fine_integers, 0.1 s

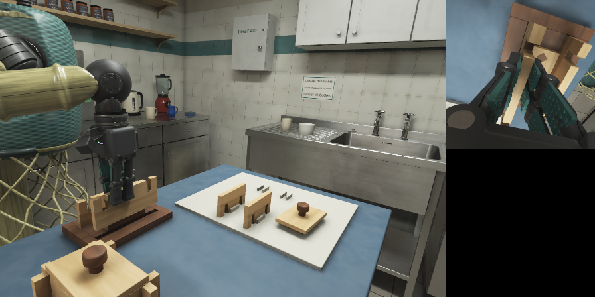R 428 -588 104, 3 2 -100, -67 74 -1, 11. Base. Camera 525 -1144 349, 22 94 -25, 98 -21 4
42754,-58810,10385,-11231,28955,61,1145,0,0,0

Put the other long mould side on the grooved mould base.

42842,-58766,10132,-11318,28810,177,0,10,2,4
